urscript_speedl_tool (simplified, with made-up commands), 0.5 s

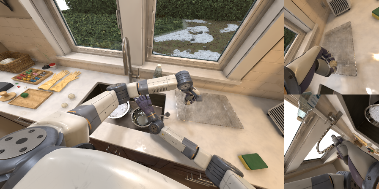R 13 420 401, -22 -88 41, -42 47 77, 29, tips 56 104 74, 27 143 97, 4 153 102, -18 144 98, -40 121 88. L 297 484 369, -1 100 0, -94 -1 -33, 21, tips 15 -29 125, 21 -65 125, 4 -65 125, -12 -59 121, -27 -61 109. Base. Head 22 48. Camera 1548, 0 74 67, 100 0 0

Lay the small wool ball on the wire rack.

right: speedl(in_tool([0.000, 0.000, 0.000, 0.00, 0.00, 0.00]), a=5)
right: rq_move(176)
right: set_thumb([0.000, 0.000, 0.000])
right: set_index([0.000, 0.000, 0.000])
right: set_middle([0.000, 0.000, 0.000])
right: set_ring([0.000, 0.000, 0.000])
right: set_little([0.000, 0.000, 0.000])
left: speedl(in_tool([0.065, -0.158, 0.117, 0.00, 0.01, 0.09]), a=5)
left: rq_move(238)
left: set_thumb([0.000, 0.002, 0.001])
left: set_index([0.000, 0.000, 0.000])
left: set_middle([0.000, -0.003, 0.003])
left: set_ring([0.000, 0.004, 0.000])
left: set_little([0.000, 0.004, 0.000])
set_base([0.000, 0.000, 0.000])
set_head([0.00, 0.00])
